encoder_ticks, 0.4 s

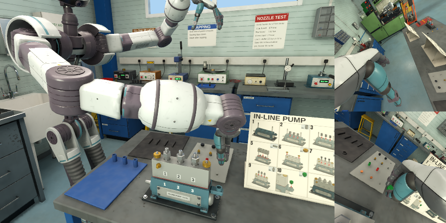R joints 83 29 -84 56 115 -66 -74, 812 -132 130, 0 0 -100, 0 100 0, 10, tips 22 41 152, 34 72 154, 8 72 154. L joints 105 61 -58 106 71 -105 52, 638 371 631, -1 0 -100, -96 -27 1, 119, tips 21 14 152, 30 -130 154, 6 -130 154. Torso joints 559. Base. Camera 873 -817 540, -36 88 -32, 93 37 -3
2988,2383,1097,2690,3355,1296,1210,10,22,41,152,34,72,154,8,72,154,3247,2744,1383,3257,2853,856,2635,119,21,14,152,30,-130,154,6,-130,154,559,0,0,2048

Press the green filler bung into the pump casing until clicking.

2990,2423,1113,2631,3378,1233,1126,0,22,58,148,32,64,151,8,63,150,3248,2744,1383,3256,2853,855,2634,119,21,14,152,30,-130,154,6,-130,154,558,0,0,2048
